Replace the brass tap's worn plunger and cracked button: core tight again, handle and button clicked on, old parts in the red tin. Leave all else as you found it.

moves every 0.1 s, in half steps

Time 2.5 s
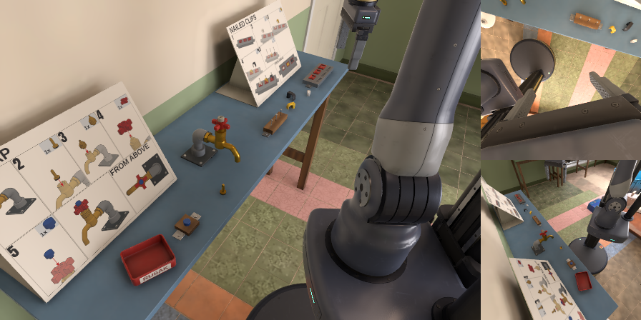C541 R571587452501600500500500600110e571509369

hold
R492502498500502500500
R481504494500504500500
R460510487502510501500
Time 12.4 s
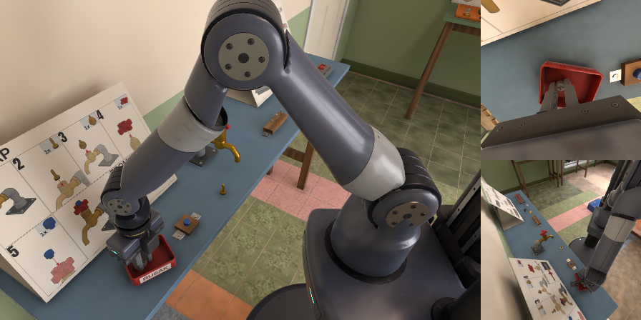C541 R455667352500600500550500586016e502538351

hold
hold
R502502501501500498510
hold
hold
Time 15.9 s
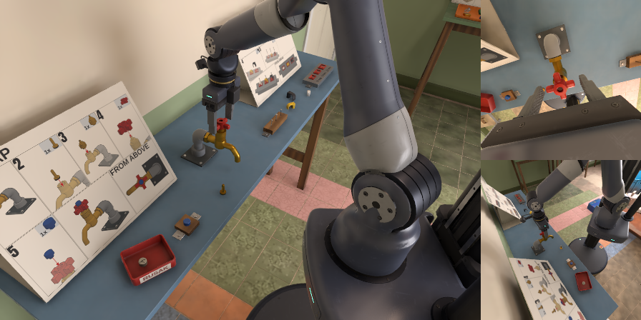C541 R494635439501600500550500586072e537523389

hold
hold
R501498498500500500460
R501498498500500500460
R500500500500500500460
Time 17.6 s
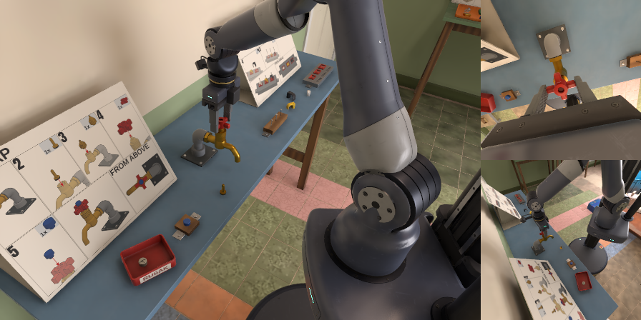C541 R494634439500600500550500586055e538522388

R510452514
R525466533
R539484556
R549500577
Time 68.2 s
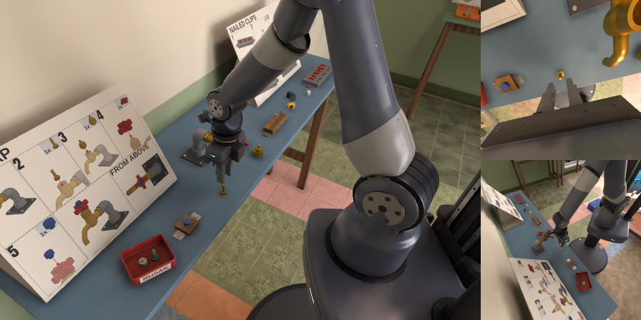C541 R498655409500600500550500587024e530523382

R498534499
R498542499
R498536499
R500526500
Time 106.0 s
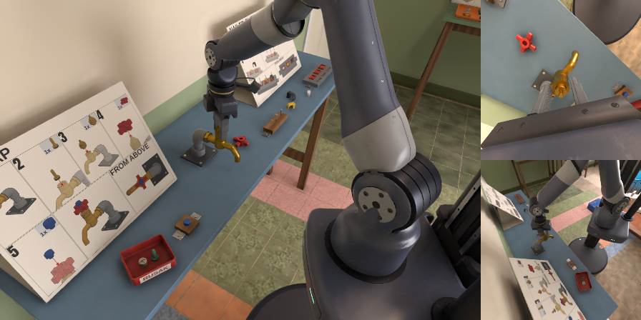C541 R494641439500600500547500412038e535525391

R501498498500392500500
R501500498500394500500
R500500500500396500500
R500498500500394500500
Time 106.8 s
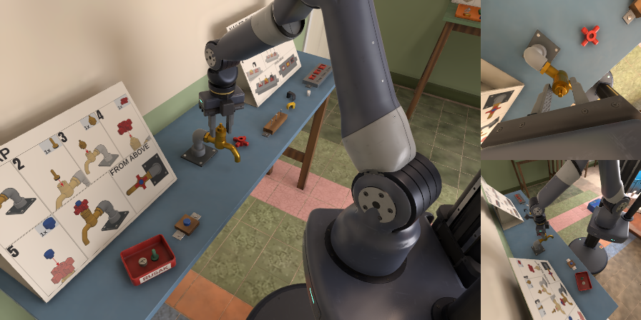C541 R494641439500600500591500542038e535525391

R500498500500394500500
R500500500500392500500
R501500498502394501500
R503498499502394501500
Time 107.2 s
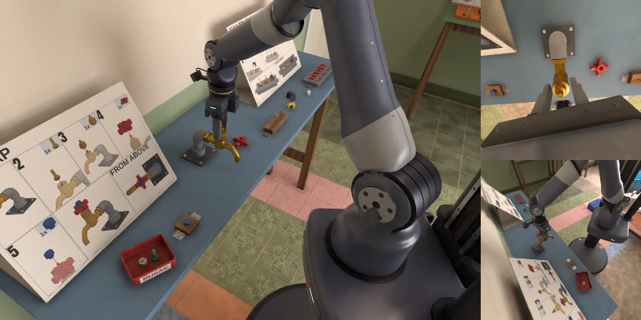C541 R494641439500600500532500595038e535525391

R503498499500394500500
R500500500500394500500
R500500500502394501500
R501498498502394501500
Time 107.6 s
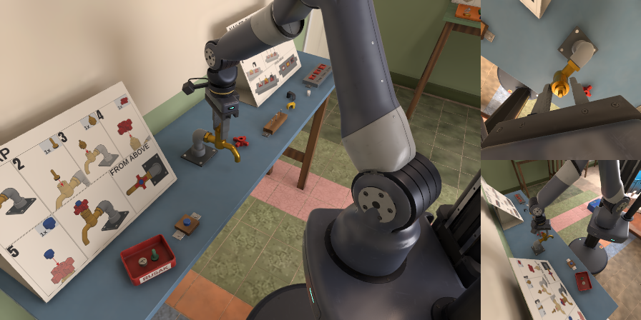C541 R494641439500600500454500589038e535525391

R501498498500394500500
R500500500500394500500
R502500501502396501500
R503498499502394501500
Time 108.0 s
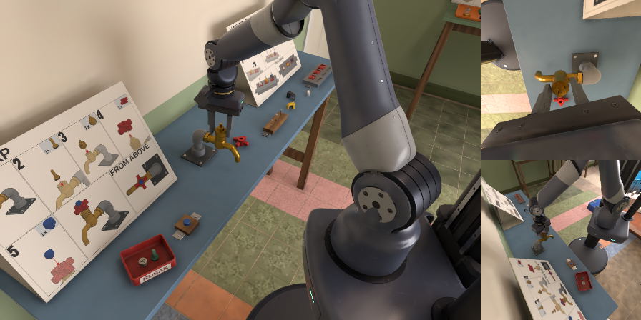C541 R494641439500600500402500518038e535525391

R501498498500394500500
R500500500500418500500
R500500500500460500500
hold
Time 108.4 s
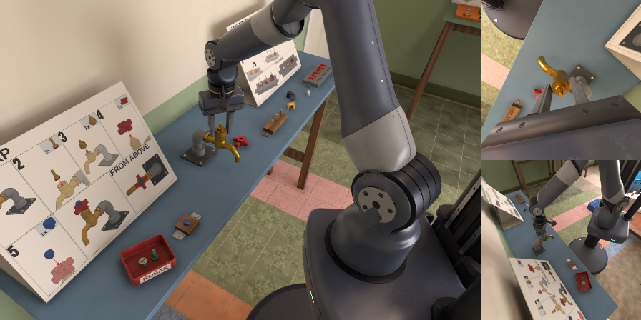C541 R494641439500600500408500461038e535526392

hold
R503498499500502500462
hold
hold
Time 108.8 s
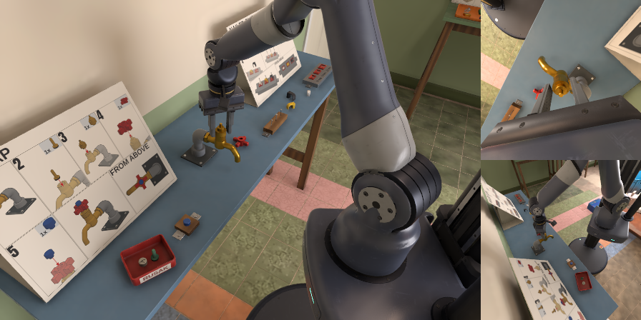C541 R494641439500600500408500462038e535525391

hold
hold
hold
hold
hold
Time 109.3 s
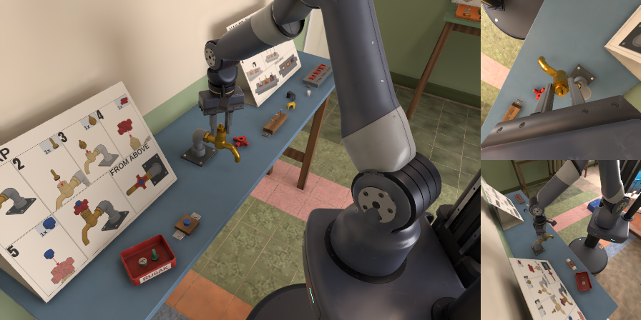C541 R494641439500600500408500462030e535525391

R500500500500524500500
R500500500500568500500
R500500500500596500500
R500500500500608500500
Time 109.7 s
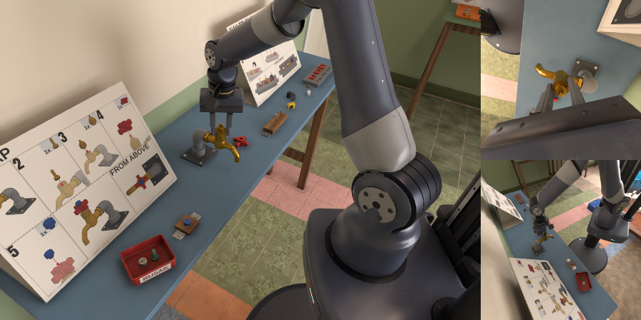C541 R494641439500600500400500504030e535525391

R500500500500608500500
R500500500500608500500
R500500500500606500500
R500500500500608500500
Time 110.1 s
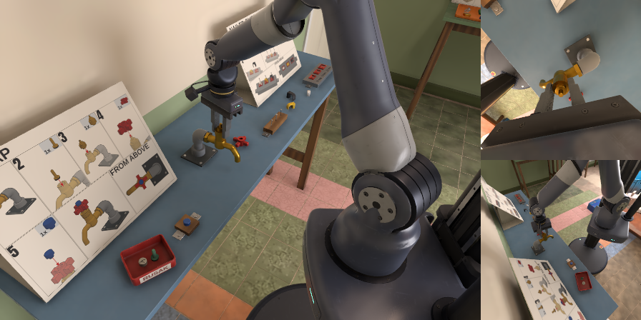C541 R494641439500600500435500576030e535525391

R500500500498610499500
R500500500498610499500
R500500500500608500500
R500500500498608499500
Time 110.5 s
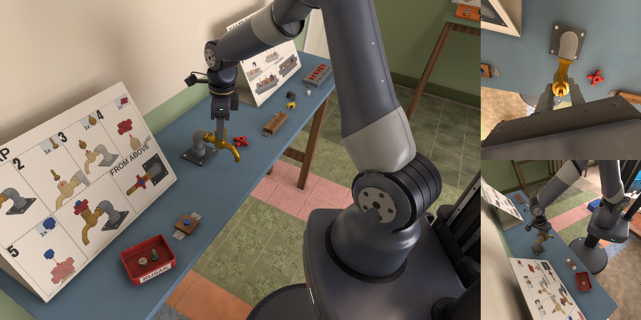C541 R494641439500600501512499599030e535525391

R500500500497608501500
R500500500499606502500
R500500500499608502500
R500500500499610502500
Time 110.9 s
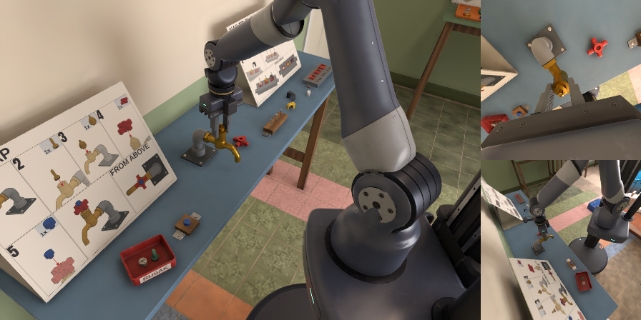C541 R494641439501600500580499560030e535525391

R500500500499610502500
R500500500499608502500
R500500500499584502500
R500500500499544502500
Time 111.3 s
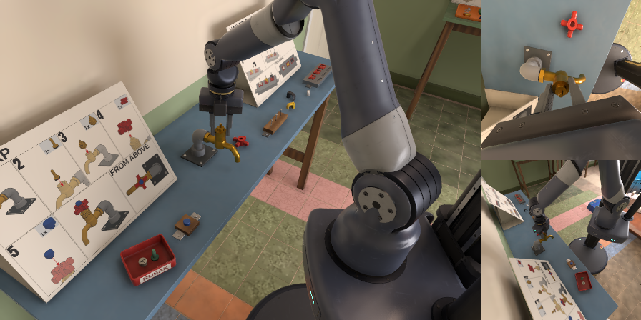C541 R494641439500600500600500491032e535526392

hold
hold
R501500498500502500511
hold
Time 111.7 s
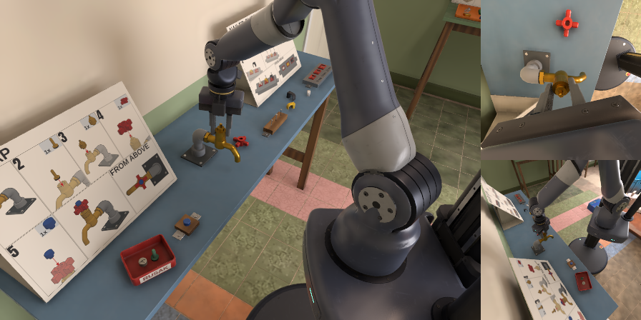C541 R494641439500600500599500486031e535526392

hold
hold
hold
hold
R500484500
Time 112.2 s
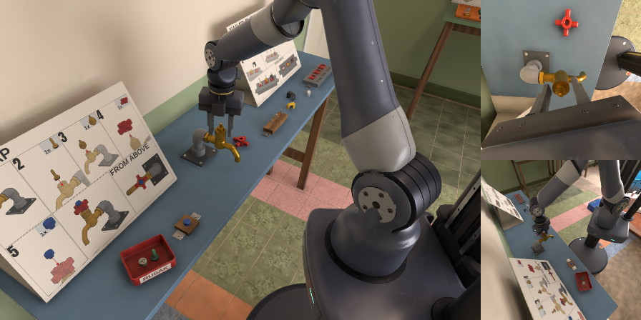C541 R494641439500600500599500485042e535526392

R500466500500494500500
R503444499500476500500
R505434504500460500530
R516448522500448500500
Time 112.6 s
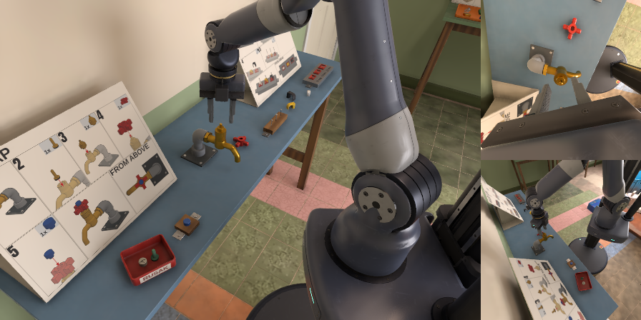C541 R494629440500600500600500506047e538522388

R528472543500440500500
R542488566500436500500
R554500580500436500500
R552520580500436500500
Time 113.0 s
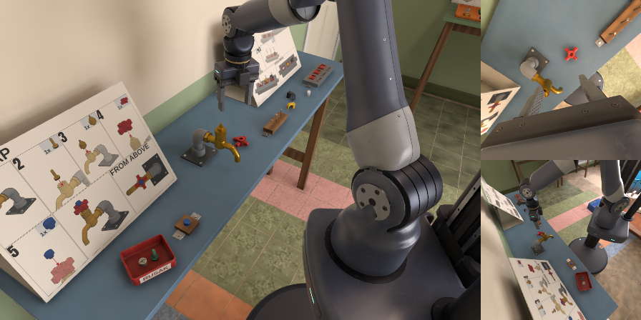C541 R503627453500600500588500547072e542523393

R544542566502436501500
R530572545502438501500
R515594524503444499500
R504600508503460499500
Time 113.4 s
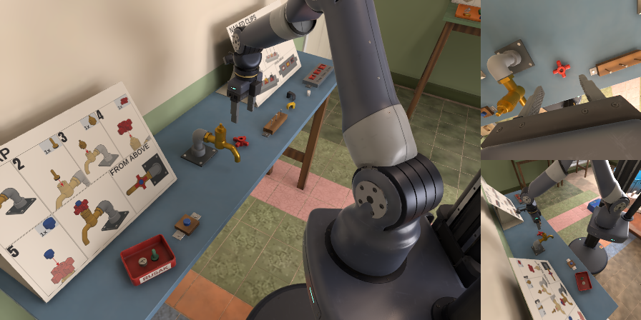C541 R510645464500600500555500583072e541531405

R500592500500478500500
R501568498
R501540498
R501520498502500501500
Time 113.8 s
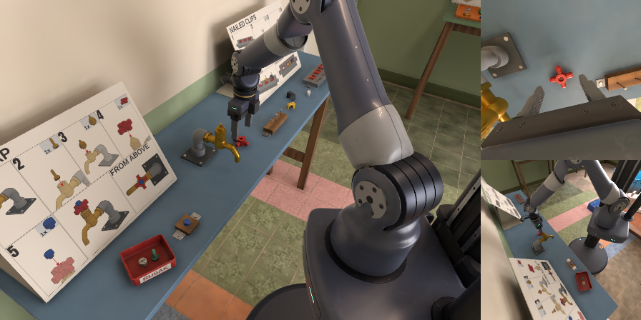C541 R510658464500600499550501587072e538539411

hold
R501500498
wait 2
R501510498
R503522499
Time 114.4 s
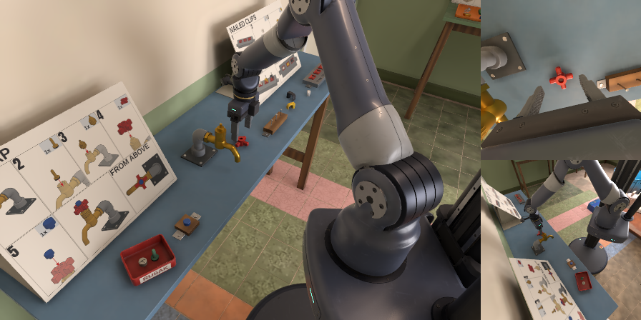C541 R510660464500600500550500587072e537540412

R503534499
R502540501
R501536498
R501524498
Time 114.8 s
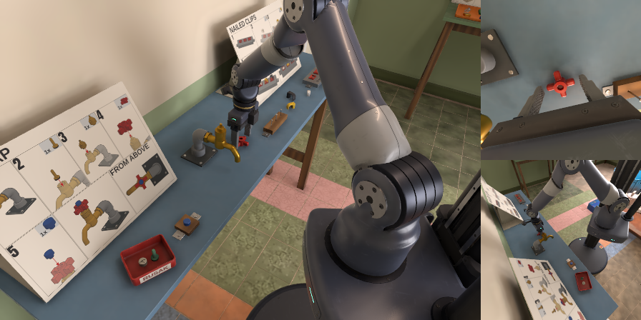C541 R510667464500600500550500587072e536544415

R501512498
hold
hold
R501498498500500500460
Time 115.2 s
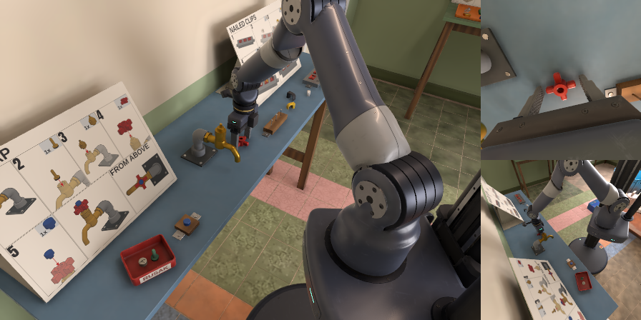C541 R510669464500600500550500587072e535546415

R501498498500500500460
R500498500500500500460
R500498500500500500460
R501498498500500500490
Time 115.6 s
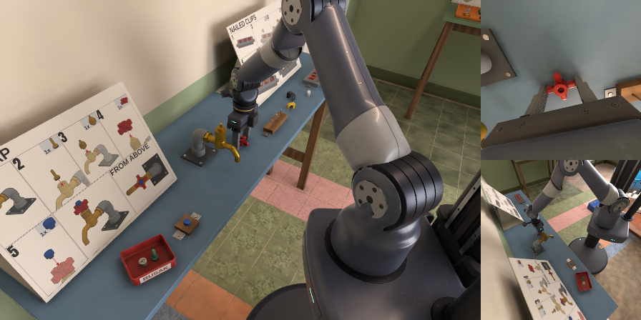C541 R510669464500600500550500587055e535546415

R501498498500500500490
R501498498500500500490
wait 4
R500486500
R500468500
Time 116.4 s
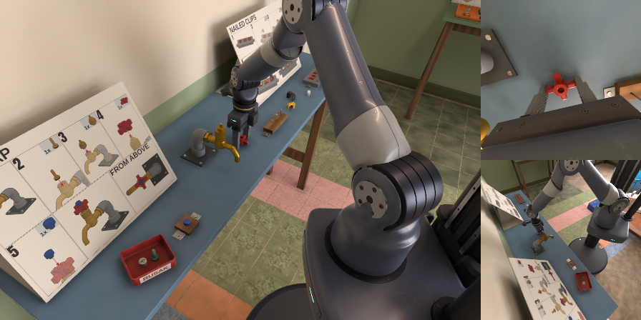C541 R510667464500600500550500587055e536545415

R503440499
R503416497
R501400496
R499396496
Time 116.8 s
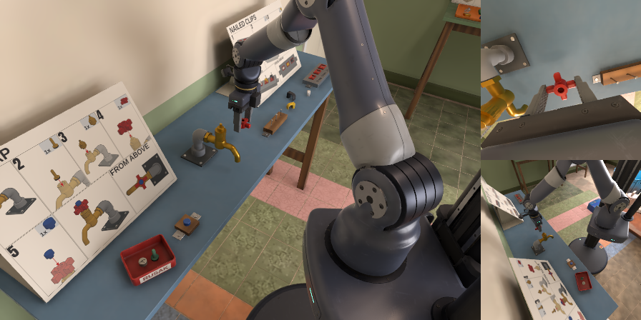C541 R510652464500600500550500587055e539536408

R498394493
R494398487
R479416466
R465442445
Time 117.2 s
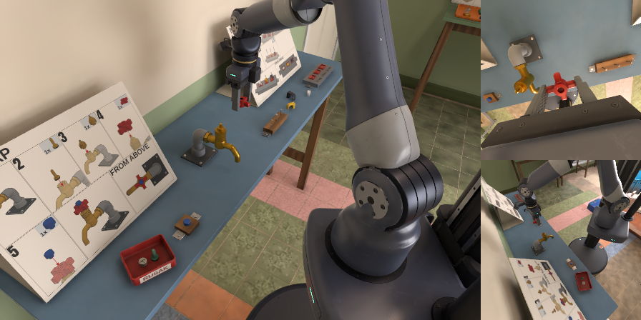C541 R506629458500600500550500587055e543526398

R454468427
R448488418
R453502424
R463510440
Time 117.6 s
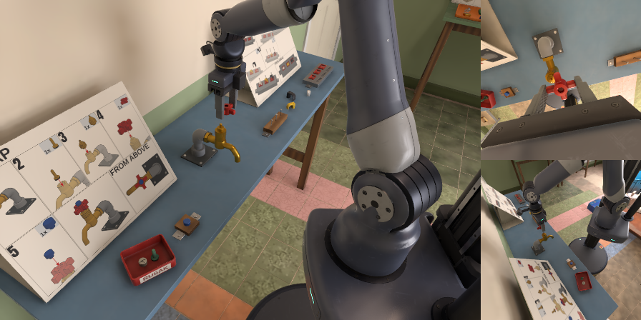C541 R496627442500600500550500587055e541521388

R478518464
R492524485
R497516495
R500504500
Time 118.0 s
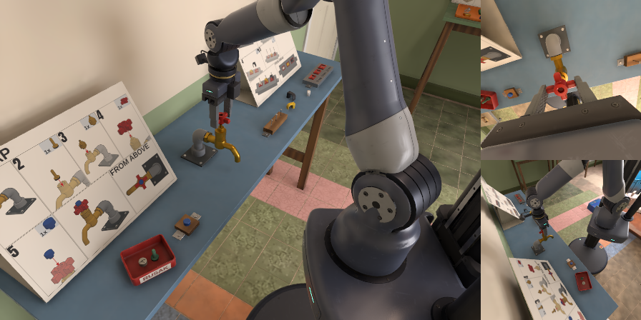C541 R494631439500600500550500587055e538522387

hold
hold
R501506498
R501512498
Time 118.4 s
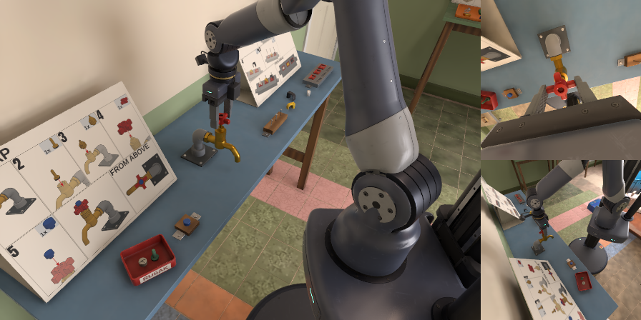C541 R494631439500600500550500587055e538522388

R501516498
R500518500
R500518500
R502518501
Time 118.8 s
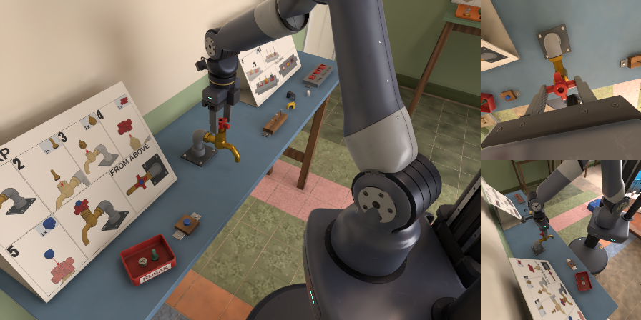C541 R494635439500600500550500587055e537523389

R502518501
R500524500
hold
R500522500
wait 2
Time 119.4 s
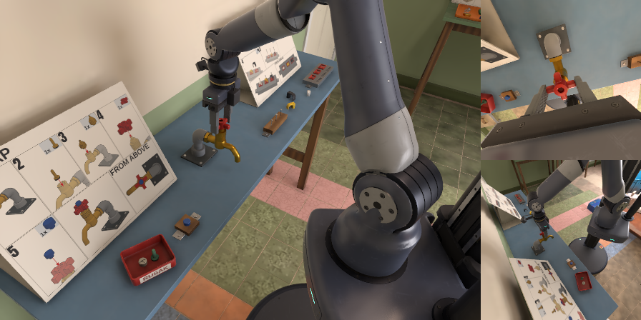C541 R494635439500600500550500587055e537523389

R500512500
R501502498
R501498498
R501496498
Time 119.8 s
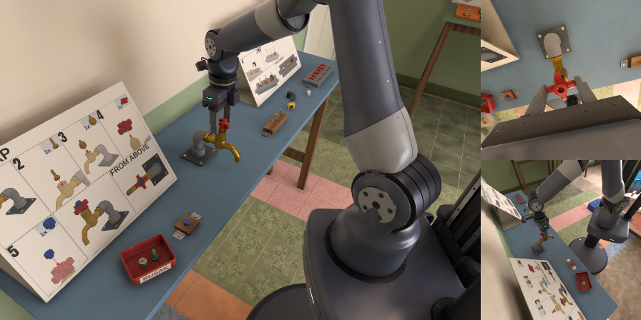C541 R494635439500600500550500587055e537523389

hold
hold
R501496498500500500513
hold
R502496501
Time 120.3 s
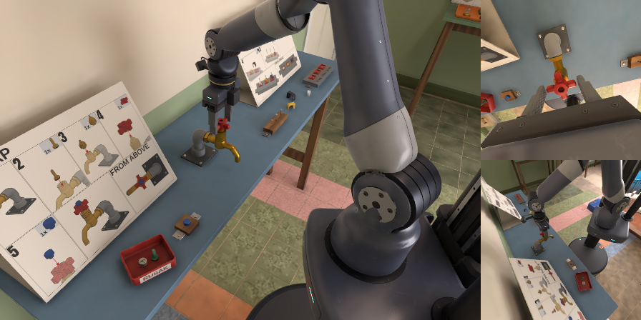C541 R494635439500600500550500587068e537523389

R502498501
hold
hold
R501486498
R501470498
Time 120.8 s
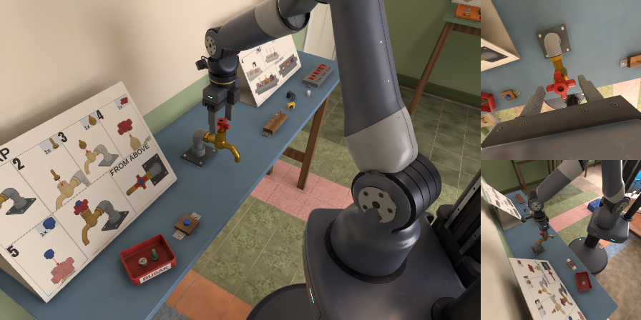C541 R494634439500600500550500587068e537522388

R499456491
R495450482500500500466
R489466455
R481488427
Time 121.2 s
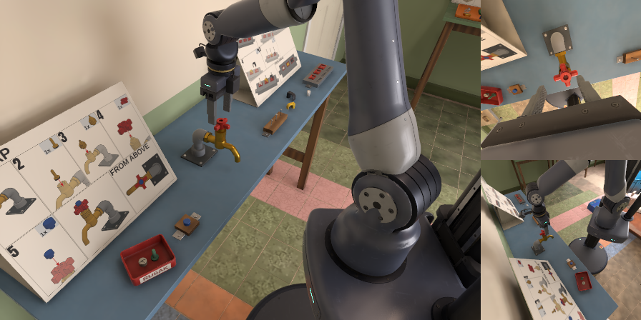C541 R493625434500600500550500587058e540519383

R475508408
R473518399
R471528399
R471538399
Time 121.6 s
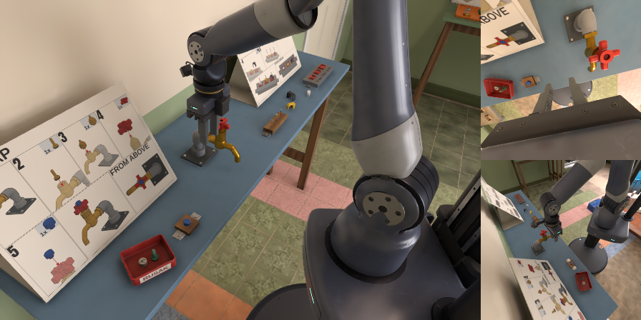C541 R487628413500600500550500587034e539516374

R472546403
R475550408
R477552409
R476556411
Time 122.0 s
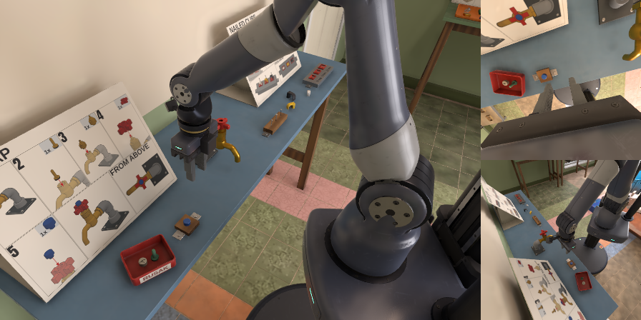C541 R480639392500600500550500587034e532518368

R479564426
R485570447
R493560470
R499540491
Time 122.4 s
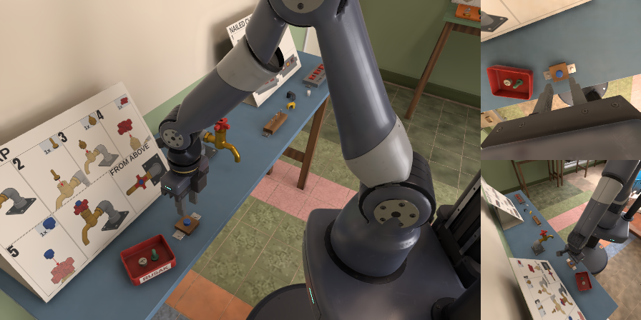C541 R477652380500600500550500587034e521523366

R500518500
R502506501500500500500
hold
R500500500
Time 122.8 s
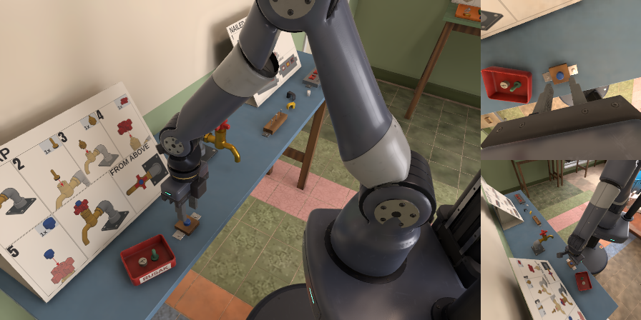C541 R477656380500600500550500587034e519525366

hold
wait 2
R497508501
R495520503
R495534503
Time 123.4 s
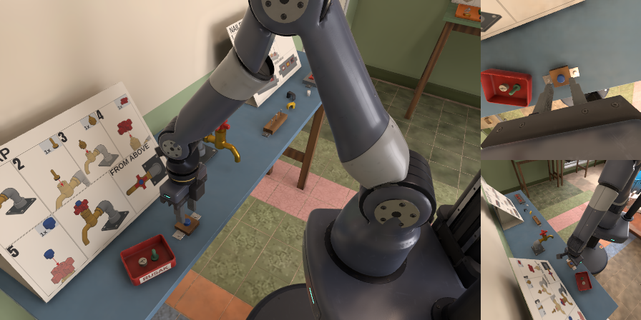C541 R476659380500600500550500587034e517526367

R499542502
R500538500
R500526500
R502512501
